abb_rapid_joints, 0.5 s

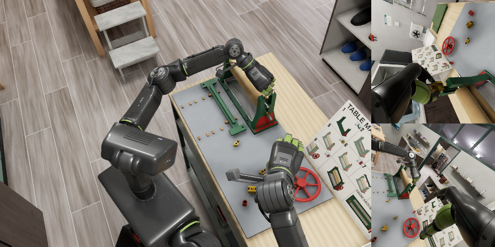R joints 134 68 -72 120 -73 80 -146, 349 -198 474, 29 17 -94, 81 47 34, 96, tips 15 -12 123, 21 106 124, 4 106 125, -13 107 122, -28 104 102. L joints 93 29 -74 61 113 -69 -86, 640 100 269, 51 -14 -85, 26 97 0, 10, tips 15 -28 124, 15 -62 125, 7 -45 62, -10 -42 56, -22 -42 51. Torso joints 462. Base. Camera -44 -434 1310, 28 50 -82, 78 -61 -11
T_ROB_R: MoveAbsJ [133.9,68.4,-72.3,120.4,-72.9,79.8,-146.0], vmax, fine, tool0;
T_ROB_R: g_MoveTo 96.0;
T_ROB_R: Set_thumb [15.0,-12.0,123.1];
T_ROB_R: Set_index [21.1,105.6,124.2];
T_ROB_R: Set_middle [4.0,106.3,125.3];
T_ROB_R: Set_ring [-12.5,106.7,121.6];
T_ROB_R: Set_little [-28.1,104.4,102.2];
T_ROB_L: MoveAbsJ [93.2,28.8,-73.8,60.7,113.3,-68.9,-86.1], vmax, fine, tool0;
T_ROB_L: g_MoveTo 10.4;
T_ROB_L: Set_thumb [15.1,-28.0,124.2];
T_ROB_L: Set_index [15.4,-61.7,125.2];
T_ROB_L: Set_middle [6.7,-45.1,62.4];
T_ROB_L: Set_ring [-9.8,-42.1,56.0];
T_ROB_L: Set_little [-22.1,-41.8,50.7];
Set_torso [461.6];
Set_base [0.0,0.0,0.0];

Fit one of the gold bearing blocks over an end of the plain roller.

T_ROB_L: MoveAbsJ [92.6,29.1,-73.9,61.3,112.8,-68.3,-86.0], vmax, fine, tool0;
T_ROB_L: g_MoveTo 0.0;
T_ROB_L: Set_thumb [16.2,-42.4,120.2];
T_ROB_L: Set_index [17.5,-47.9,120.5];
T_ROB_L: Set_middle [6.6,-45.2,62.4];
T_ROB_L: Set_ring [-9.9,-41.5,56.7];
T_ROB_L: Set_little [-21.4,-41.0,51.2];
